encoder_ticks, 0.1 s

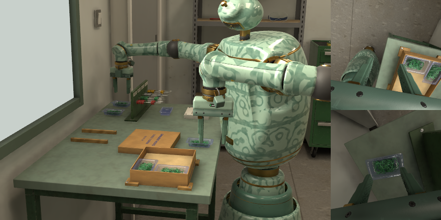R joints 109 82 -102 51 -119 104 -114, 406 -719 881, 0 0 -100, -78 63 0, 59. L joints 138 77 -115 125 -116 114 -110, 402 350 962, -1 0 -100, 87 -49 0, 54. Torso joints 228. Base. Camera 927 1433 1367, -32 -91 -26, -94 33 0
3286,2977,892,2629,698,3231,747,59,3616,2929,739,3476,726,3347,796,54,228,0,0,2048

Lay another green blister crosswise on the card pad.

3255,2971,892,2623,731,3196,770,54,3616,2928,739,3475,727,3346,797,54,228,0,0,2048
